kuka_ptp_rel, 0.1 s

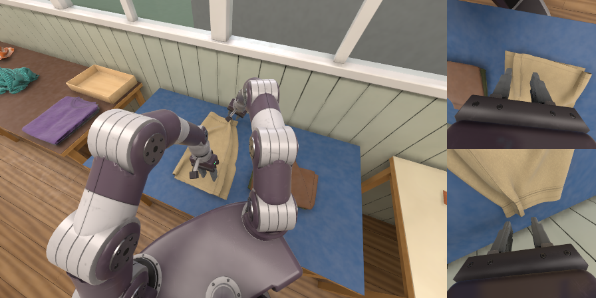R joints 22 44 29 64 26 17 7, 614 -378 901, 47 -5 -88, 70 63 34, 40. L joints -45 29 18 98 15 42 -16, 304 -105 945, -20 -5 -98, 73 66 -18, 40. Torso joints 724. Base. Head -25 56. Camera 7 -32 1587, 51 -23 -83, -42 -91 0

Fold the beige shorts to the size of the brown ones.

R: PTP_REL {A1 -0.21, A2 -0.67, A3 0.11, A4 1.01, A5 -0.93, A6 -0.01, A7 0.44}
R: GRIP(60.3)
L: PTP_REL {A1 -0.17, A2 0.39, A3 0.12, A4 -0.23, A5 0.12, A6 -0.30, A7 0.04}
L: GRIP(62.0)
